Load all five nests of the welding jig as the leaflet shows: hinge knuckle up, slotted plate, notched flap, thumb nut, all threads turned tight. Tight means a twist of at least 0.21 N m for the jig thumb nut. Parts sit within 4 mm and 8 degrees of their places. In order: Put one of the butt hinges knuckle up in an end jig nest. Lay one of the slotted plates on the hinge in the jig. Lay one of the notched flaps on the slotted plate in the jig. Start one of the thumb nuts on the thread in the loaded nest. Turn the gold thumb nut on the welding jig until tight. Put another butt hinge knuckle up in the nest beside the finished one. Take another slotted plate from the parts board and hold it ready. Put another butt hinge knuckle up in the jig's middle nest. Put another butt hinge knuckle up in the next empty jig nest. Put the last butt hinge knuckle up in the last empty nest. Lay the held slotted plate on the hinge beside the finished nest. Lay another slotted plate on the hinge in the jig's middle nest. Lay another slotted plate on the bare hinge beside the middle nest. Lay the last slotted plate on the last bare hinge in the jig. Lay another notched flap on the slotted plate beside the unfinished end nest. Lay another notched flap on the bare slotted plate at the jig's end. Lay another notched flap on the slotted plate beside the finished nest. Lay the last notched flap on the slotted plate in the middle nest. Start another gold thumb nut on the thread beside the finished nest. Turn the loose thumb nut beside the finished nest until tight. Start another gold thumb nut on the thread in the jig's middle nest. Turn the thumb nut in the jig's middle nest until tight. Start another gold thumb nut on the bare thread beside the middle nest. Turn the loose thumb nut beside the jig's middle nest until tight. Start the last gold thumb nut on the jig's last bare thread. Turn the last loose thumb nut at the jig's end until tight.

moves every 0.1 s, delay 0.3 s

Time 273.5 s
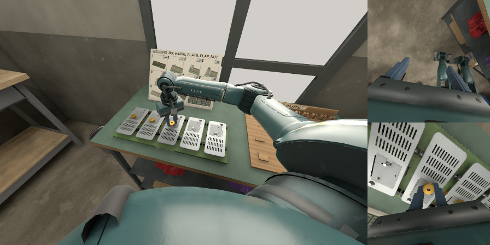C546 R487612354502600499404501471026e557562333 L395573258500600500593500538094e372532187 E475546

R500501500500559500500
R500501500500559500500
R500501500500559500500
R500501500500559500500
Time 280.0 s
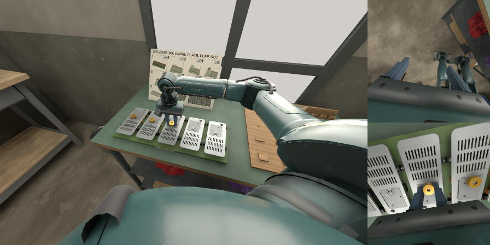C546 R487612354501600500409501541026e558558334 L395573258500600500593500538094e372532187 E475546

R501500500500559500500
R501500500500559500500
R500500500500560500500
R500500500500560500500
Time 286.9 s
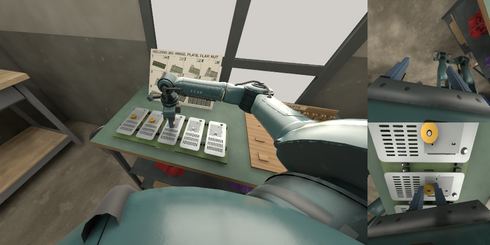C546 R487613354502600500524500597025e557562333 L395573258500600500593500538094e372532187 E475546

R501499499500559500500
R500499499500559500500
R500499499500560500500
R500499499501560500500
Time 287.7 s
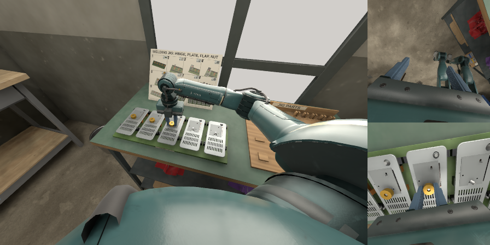C546 R487613354502600500592499462025e556568331 L395573258500600500593500538094e372532187 E475546

R500499500500524501500
hold
hold
R500499500500500500500
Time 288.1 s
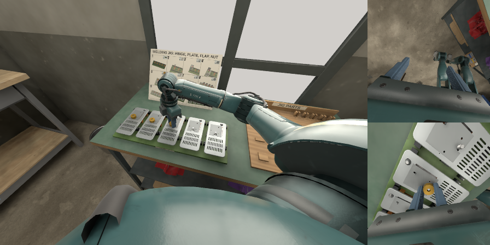C546 R487613354502600500544499410025e556570330 L395573258500600500593500538094e372532187 E475546

hold
R500499500500500500511
hold
hold
hold
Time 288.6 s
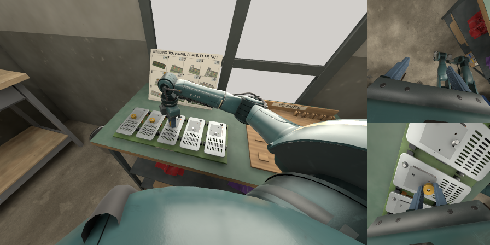C546 R487613354501600500542499409026e556570330 L395573258500600500593500538094e372532187 E475546

R500500500500487500500
R500500500500464500500
R500500500500447500500
R500501500500442500500
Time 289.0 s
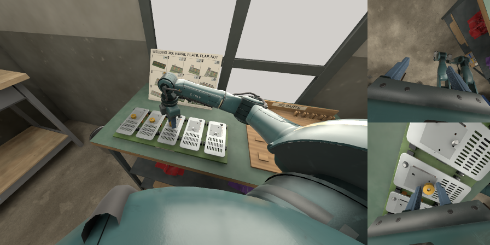C546 R487613354501600500548499412036e556570330 L395573258500600500593500538094e372532187 E475546

R500500500500441500500
R500500499500441500500
R500500500500441500500
R500500500500440500500
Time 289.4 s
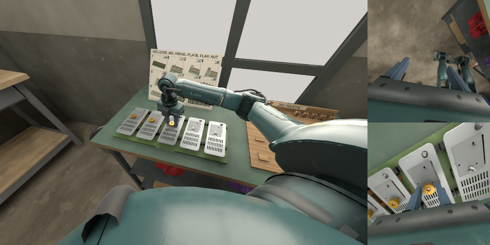C546 R487613354501600500596499473036e557567331 L395573258500600500593500538094e372532187 E475546

R500500500500440500500
R500500499500441500500
R500500500500441500500
R500499501500441500500
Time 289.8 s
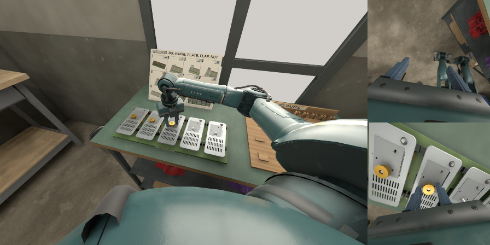C546 R487613354501600500583499555036e557563332 L395573258500600500593500538094e372532187 E475546

R500500500500441500500
R500500500500440500500
R500500500500440500500
R500500500500441500500
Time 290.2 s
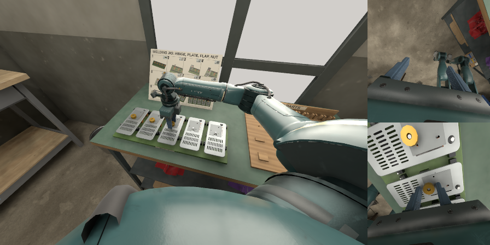C546 R487613354501600500513500599036e558561333 L395573258500600500593500538094e372532187 E475546

R500500500500441500500
R500500500500440500500
R500500500499440500500
R500500500499441500500
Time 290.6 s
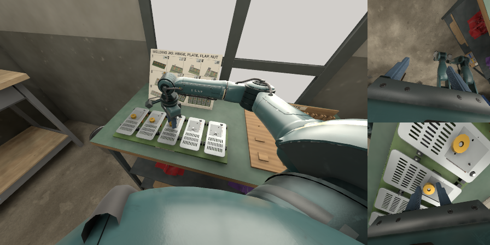C546 R487613354501600500434501575036e558558334 L395573258500600500593500538094e372532187 E475546

R500500500500441500500
R500500500500441500500
R500500500500453500500
R500500500500476500500
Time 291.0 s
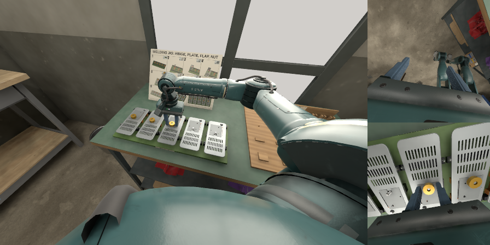C546 R487613354501600500400501499036e558556334 L395573258500600500593500538094e372532187 E475546

hold
hold
R500500500500501500477
hold
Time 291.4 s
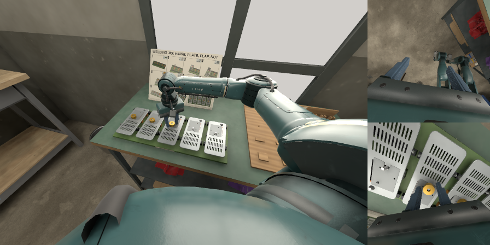C546 R487613354501600500410501457036e558555334 L395573258500600500593500538094e372532187 E475546

R500500500500500500500
hold
R500500500500504500500
R500500500500524500500
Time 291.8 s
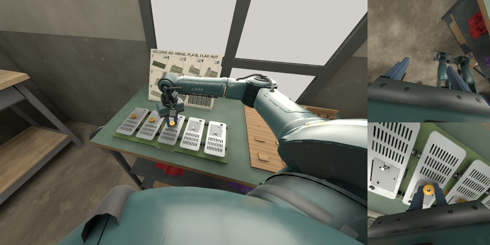C546 R487613354501600500409501458026e558555334 L395573258500600500593500538094e372532187 E475546

R500500500500546500500
R500500500500558500500
R500500500500560500500
R500500500500560500500
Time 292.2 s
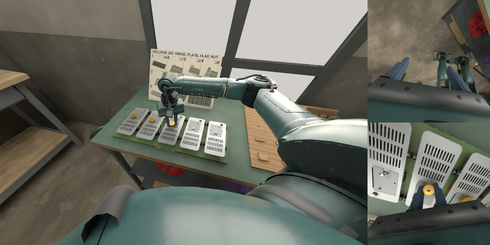C546 R487613354501600500401501489025e558556334 L395573258500600500593500538094e372532187 E475546

R500500500500560500500
R500500500500561500500
R501500500500561500500
R501500500500560500500
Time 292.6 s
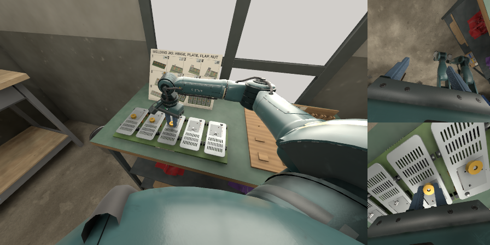C546 R487613354501600500427501569025e558558334 L395573258500600500593500538094e372532187 E475546

R501500500500560500500
R501500500500560500500
R501500500500561500500
R501500499500561500500
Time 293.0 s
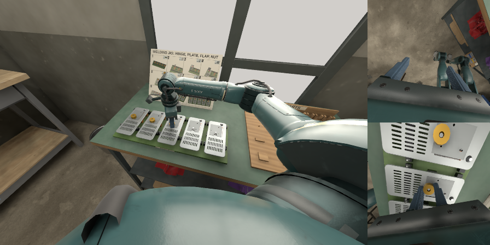C546 R487613354501600500506500600025e558561333 L395573258500600500593500538094e372532187 E475546

R501500499500560500500
R501500499500560500500
R500500499500560500500
R500500499500560500500
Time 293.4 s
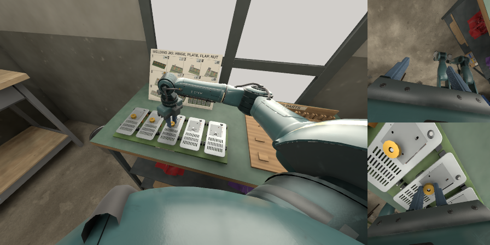C546 R487613354501600500580499560025e557563332 L395573258500600500593500538094e372532187 E475546

R500500499500560500500
R500500499500561500500
R500500499500559500500e498512496
R500500499500552500500
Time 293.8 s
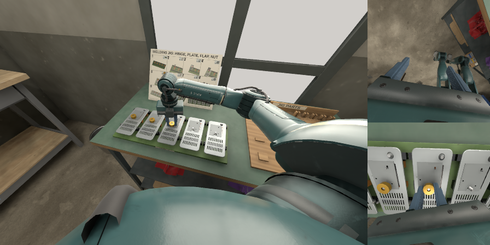C546 R487613354501600500597499477025e557566331 L395573258500600500593500538094e372532187 E475546

R500500500500543500500
R500500500500533500500
R500500500500525500500
R500500500500515500500
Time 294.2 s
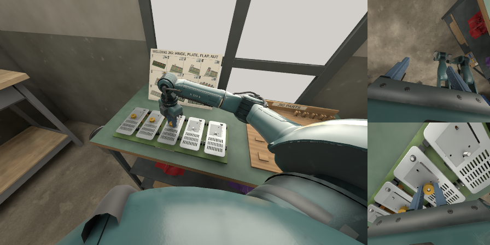C546 R487613354502600500556499417025e556570330 L395573258500600500593500538094e372532187 E475546

hold
hold
R500500500500501500511
hold
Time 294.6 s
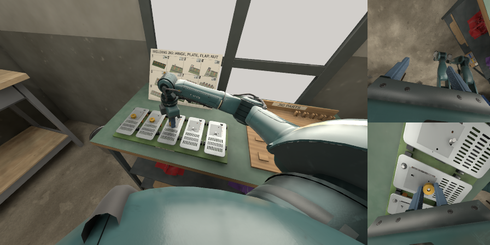C546 R487613354502600500537499407026e555571330 L395573258500600500593500538094e372532187 E475546

hold
hold
hold
hold
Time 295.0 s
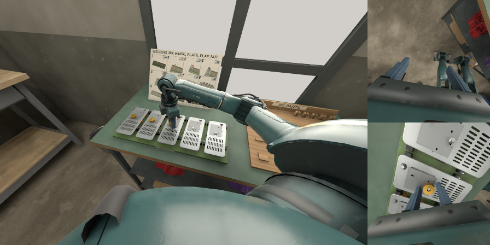C546 R487613354502600500536499407037e555571330 L395573258500600500593500538094e372532187 E475546

R500487500
R503475499500500500504
R517471497501499500500e519481505
R534478494500498500500e536482501
R549488492500497500500e549488494
R556497490499496500500
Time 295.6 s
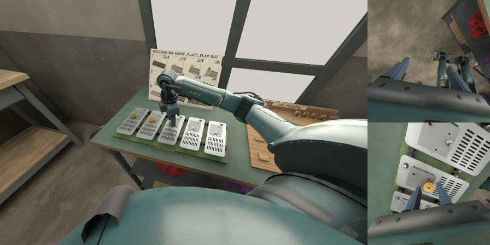C546 R488606354501600500536499407041e558567331 L395573258500600500593500538094e372532187 E475546

R559501489499496500500
R559502489499496500500
R558502489500496500500
R558502489500496500500
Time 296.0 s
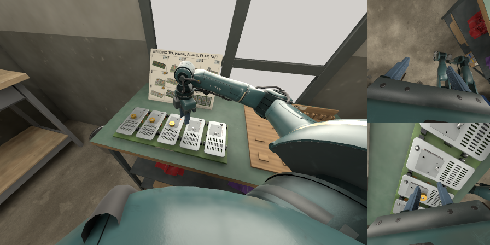C546 R508602350501600500540500408041e580563326 L395573258501600500593499538094e372532187 E475546

R558502489500496500500
R559501489499495499500
R559501489499496499500
R558502489500496500500
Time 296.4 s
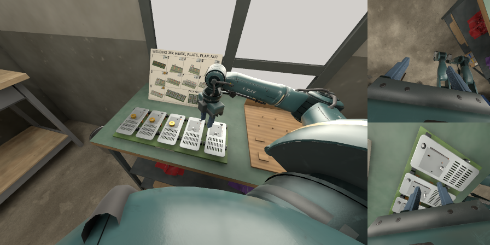C546 R533602345500600500545500411041e603556313 L395573258501600500593499538094e372532187 E475546

R558502489500496500500
R558501489500496500500
R558501490500496500500
R558501490500496500500
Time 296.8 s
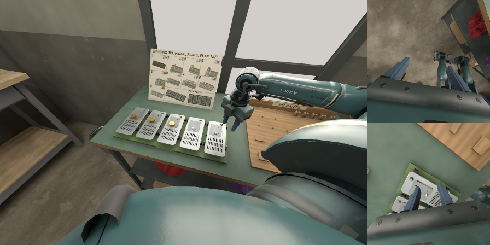C546 R557603340500600500551500414041e618540294 L395573258500600500593499538094e372532187 E475546

R559501490499496499500
R559502489499496499500
R558502489500496500500e501481469
R558501490500496500500e501487472
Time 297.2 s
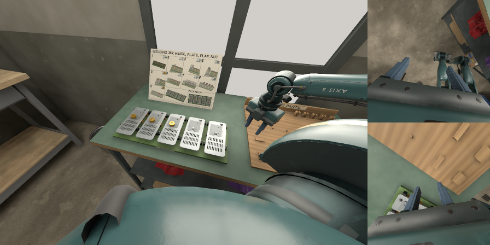C546 R582603336500600500556500417041e623523276 L395573258500600500593499538094e372532187 E475546

R559501490500496500500e500491477
R559502490500495499500e500495481
R559501490500495499500
R558501490500496499500
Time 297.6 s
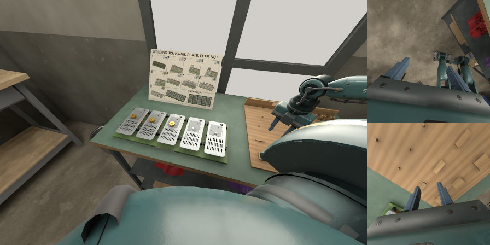C546 R606604331500600500560500420041e623517265 L395573258500600500593500538094e372533187 E475546

R558501489500496500500
R558501489500496500500
R559501489500496499500e504512499
R558502490500496499500e504514502
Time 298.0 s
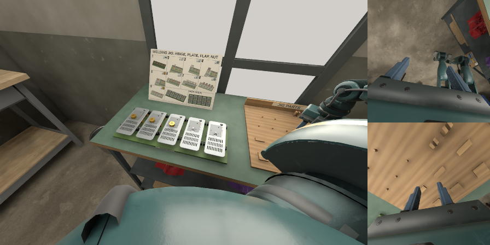C546 R630605326500600500565500424041e623517260 L395573258500600500593499538094e372533187 E475546

R558502490500496499500e504516506
R559501490500495499500e504518512
R559501490500495500500e504523518
R556503490500496500500
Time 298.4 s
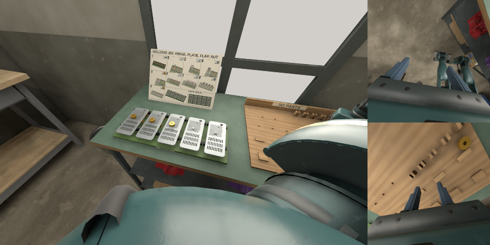C546 R655605321499600500569501428041e624522260 L395573258500600500593499538094e372533187 E475546

R540508493
R523512497500498499500
R509510500
hold
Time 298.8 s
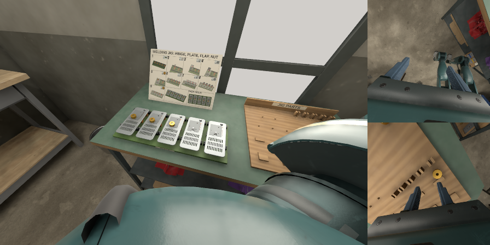C546 R678606317499600500573501432041e625532269 L395573258500600500593499538094e372532187 E475546

hold
hold
R498508498499501499500
R497516497499502499500
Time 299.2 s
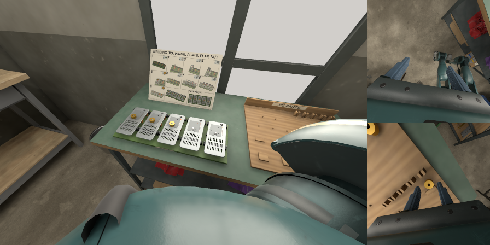C546 R682609316499600501574501433041e625534272 L395573258500600500593500538094e372532187 E475546

R498517498
R499513500
R500509500
R500507500
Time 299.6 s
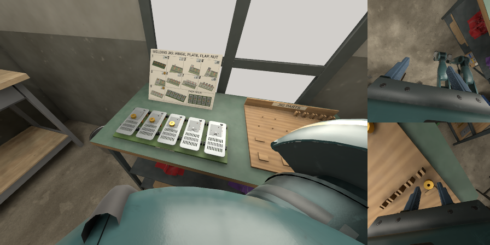C546 R681613315500600500573500432041e625535272 L395573258500600500593500538094e372532187 E475546

R500505500
R500504500
hold
hold
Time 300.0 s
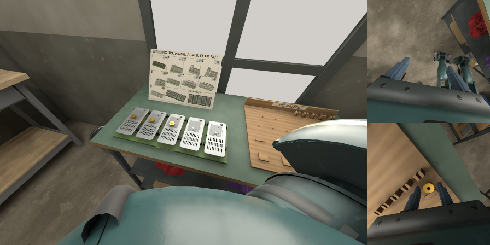C546 R681617315500600500573500432041e625536273 L395573258500600500593500538094e372532187 E475546

hold
R500500500500500500472
hold
hold
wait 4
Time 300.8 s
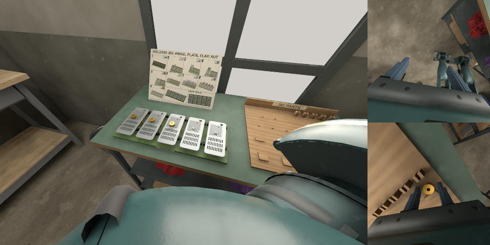C546 R681618315500600500573500432041e625537273 L395573258500600500593500538094e372532187 E475546

hold
hold
hold
hold
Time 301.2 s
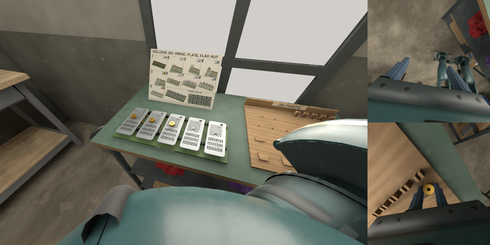C546 R681618315500600500573500432026e625537273 L395573258500600500593500538094e372532187 E475546

hold
R500487500
R496476501500498500500
R481474503500486500500
R464480506500471500500
R451487509500460501500e499481471
R445493510500456501500e499487476
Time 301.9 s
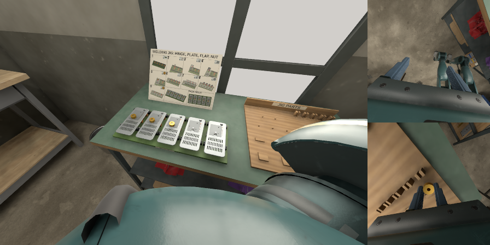C546 R680612316500600500575499434026e626531269 L395573258500600500593500538094e372532187 E475546

R442497511500454501500e499492482
R442498510500454501500
R441498510500454501500
R442498510500454501500
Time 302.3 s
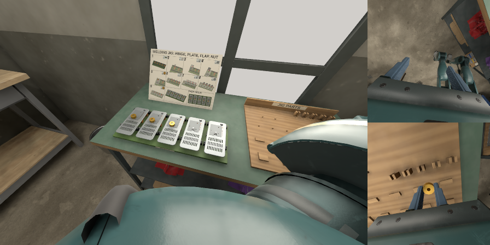C546 R659607320501600500599499485026e625525258 L395573258500600500593500538094e372532187 E475546

R442498510500454501500
R442498510499454501500e501503505
R442498510499454501500e502507508
R442498510500454501500
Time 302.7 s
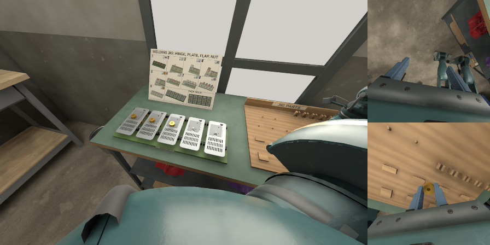C546 R635606324501600500586499550026e624522257 L395573258500600500593500538094e372532187 E475546

R442498510500454501500
R442498510500454501500
R443498510500454501500
R443498509500454501500
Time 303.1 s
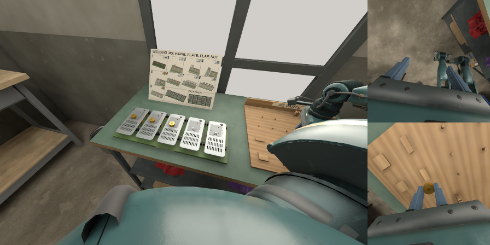C546 R611605329501600500536500593026e625525262 L395573258500600500593500538094e372532187 E475546

R443498510500454500500
R443498510501454500500
R442498510500455501500
R442498510500455501500
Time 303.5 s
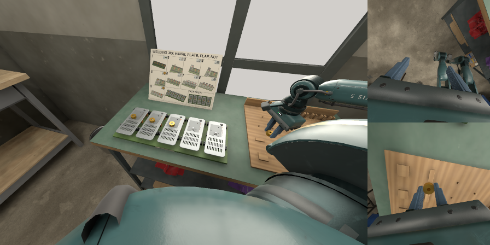C546 R587605333500600500470500595026e624530275 L395573258500600500593500538094e372532187 E475546

R443498510500454500500
R443498510501454500500
R443497510501454501500
R443497510501454501500e465522545
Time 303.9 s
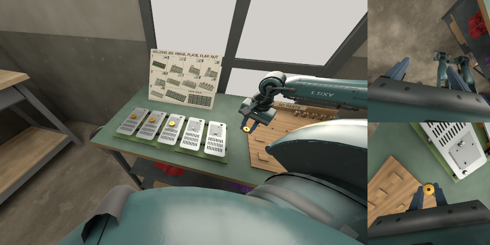C546 R563604338500600500417500556026e618540293 L395573258500600500593500538094e372532187 E475546

R443497510501454500500
R443497511501455500500
R442498510501454500500
R445500509501456500500
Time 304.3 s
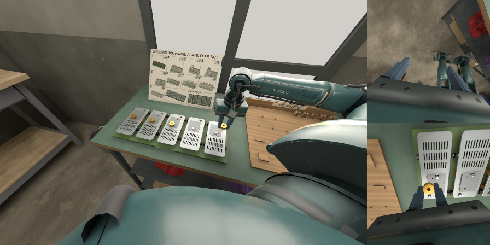C546 R539603342500600500400500492026e604550312 L395573258500600500593500538094e372532187 E475546

R461506506501468500500
R479511504500483501500
R492510502500493501500
hold
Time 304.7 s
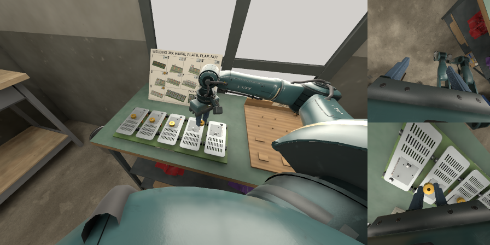C546 R516603346500600500425500434026e586556325 L395573258500600500593500538094e372532187 E475546

hold
hold
R500505499500500499500
R499510499500500498500
